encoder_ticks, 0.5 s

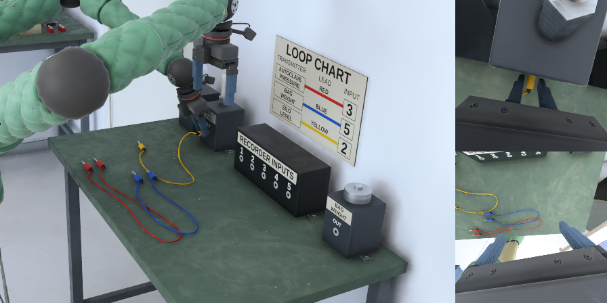R joints 10 117 9 117 122 -93 28, 527 -521 1166, 0 0 -100, 0 -100 0, 110. L joints 109 12 -112 98 -96 65 -100, 782 -156 881, 36 -5 -93, -15 -99 0, 28. Torso joints 526. Camera -408 -1695 1704, 59 69 -42, 78 -62 6
2160,3383,2145,3382,3441,988,2366,110,3293,2182,770,3168,959,2782,910,28,526

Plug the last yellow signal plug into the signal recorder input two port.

2160,3383,2145,3382,3441,988,2365,110,3336,2188,780,3204,991,2826,1000,28,525
